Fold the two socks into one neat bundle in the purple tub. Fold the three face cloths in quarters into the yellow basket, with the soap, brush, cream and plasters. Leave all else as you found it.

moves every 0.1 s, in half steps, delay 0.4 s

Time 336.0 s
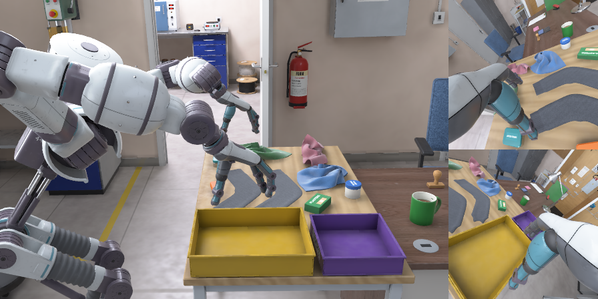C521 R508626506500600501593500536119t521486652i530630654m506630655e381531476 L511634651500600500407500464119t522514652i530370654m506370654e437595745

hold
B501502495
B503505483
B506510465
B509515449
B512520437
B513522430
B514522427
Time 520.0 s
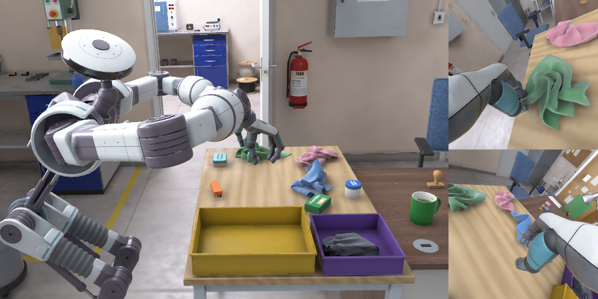C521 R531646612501600500592500540040t521528653i530588654m506589655e463583492 L519668720501600500412500452000t521455654i532437655m506438655e415614791

R489500474 L514426482500520500500e513478496
R489498474 L514428482500520500500e516482495
R488498476 L514426480500522500500e520482492
R486502475 L514430478499526502500e522488491
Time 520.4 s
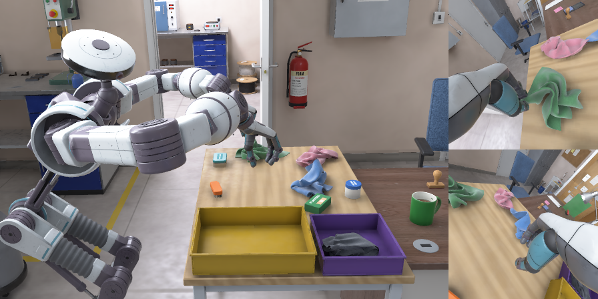C521 R528646605501600500592499540040t521528653i530588654m506589655e458583488 L522652717501600500406501466000t521455654i532437655m506438655e416611791

R488498476 L517426475500528500500e522480491
R488502476 L517428475500530500500
R487498478 L520424470500530500500
R485502477 L521426468500530500500
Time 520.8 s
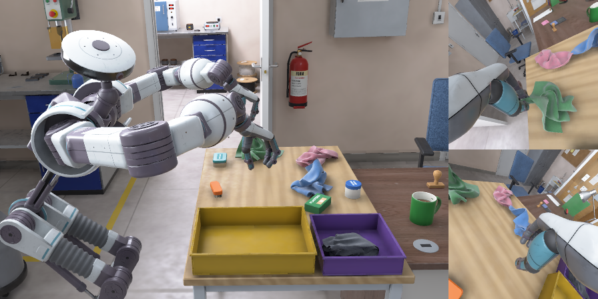C521 R526645600501600500592499540040t521528653i530588654m506589655e454584483 L525637713500600500402501481000t521455654i532437655m506438655e420608789

R487500478 L523428464500530500500
R487500478 L523430464498530499500
R486500479 L523434460497532501500e543476477
R486500479 L523442460499532502500
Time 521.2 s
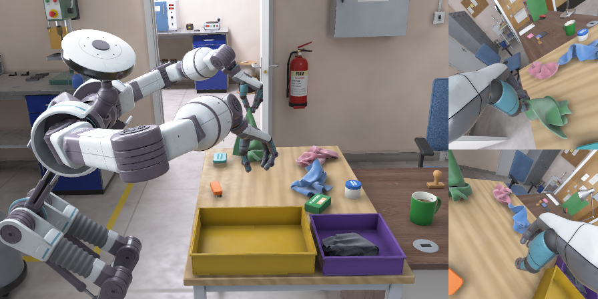C521 R523645596501600500592499540040t521528653i530588654m506589655e449585479 L528624708500600501400500500000t521455654i532437655m506438655e426604787

R487500482 L523448455500530500500
R486502484 L524456454500528500500
R488500485 L526460453500524500500
R488500485 L527464451500522500500
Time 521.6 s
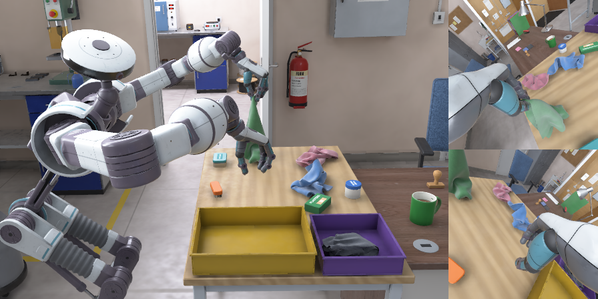C521 R520645591501600500592499540040t521528653i530588654m506589655e445586476 L533610700500600500402500522000t521455654i532437655m506438655e435600782

R488500485 L525468446498520499500
R488500485 L526468444498520499500e548482464
R488500487 L528468440500520500500e550480458
R488500487 L528470436500520500500e554482456
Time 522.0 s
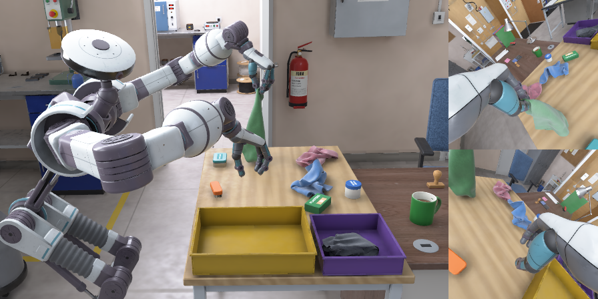C521 R517645588501600500592500540040t521528653i530588654m506589655e441587473 L538600689500600500409500542000t522455654i532437655m506439655e446597775

R488500487 L528474431501518498500e553482449
R488500487 L529476430501518498500e551482448
R488500489 L531478426500520500500e554484442
R489500490 L533484427498520499500e552488441
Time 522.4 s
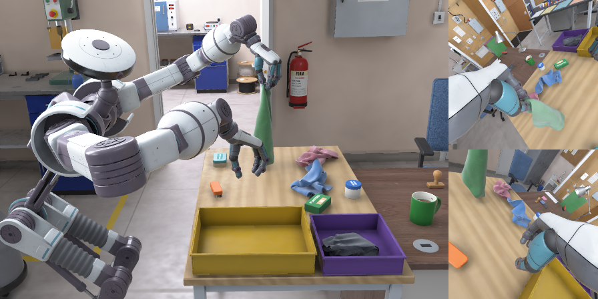C521 R515645585501600500592499540040t521528653i530588654m506589655e438588470 L543594679500600500415500553000t522455654i532437655m506439655e456593767

R490500493 L531488430498518499500e546492445
R492500494501500503500 L526494439498514499500e538494452
R493500496 L521494450500512500500e530492459
R495498497 L515496463501508498500
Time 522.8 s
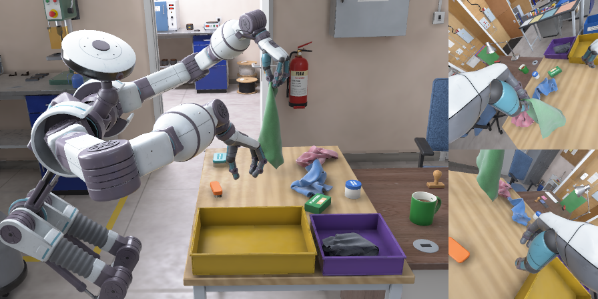C521 R513645583501600500592499540040t521528653i530588654m506589655e435589469 L550589662500600500424500565000t522455654i532437655m506439655e467590755

L506498479
L501500494498502499500
hold
hold
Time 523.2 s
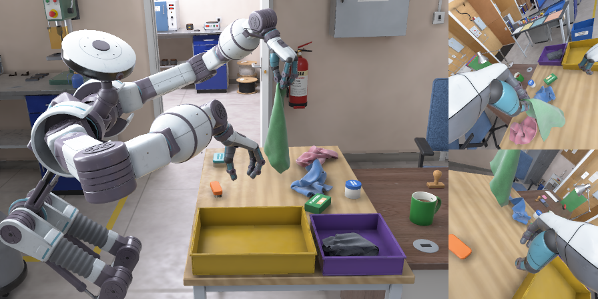C521 R511646582499600500592500540040t521528653i530588654m506589655e433590468 L555588651500600500430500572000t522455654i532437655m506439655e474589746

hold
hold
hold
hold
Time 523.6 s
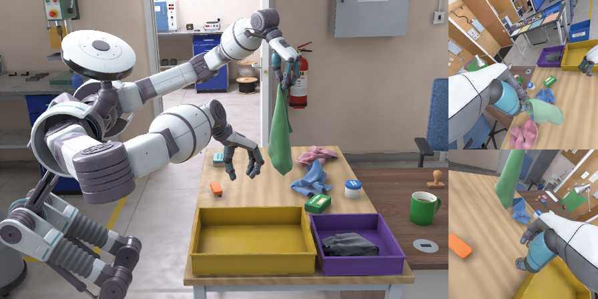C521 R511645582499600500592500540040t521528653i530588654m506589655e433590468 L555588651500600499431501572000t522455654i532437655m506439655e474589746

hold
hold
hold
hold
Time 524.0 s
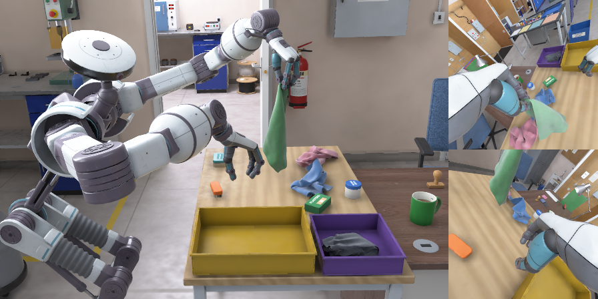C521 R511645582499600500592500540040t521528653i530588654m506589655e433590468 L555588651500600499431501572000t522455654i532437655m506439655e474589746

hold
hold
hold
hold
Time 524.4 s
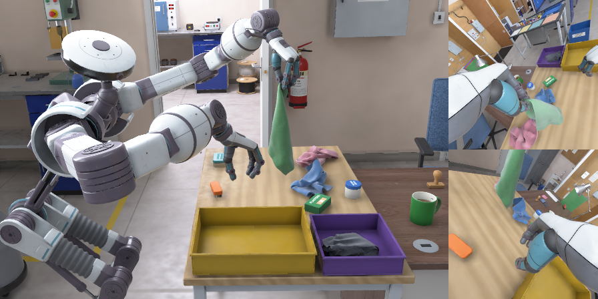C521 R511645582499600500592500540040t521528653i530588654m506589655e433590468 L555588651500600499431501572000t522455654i532437655m506439655e474589746

hold
hold
hold
hold
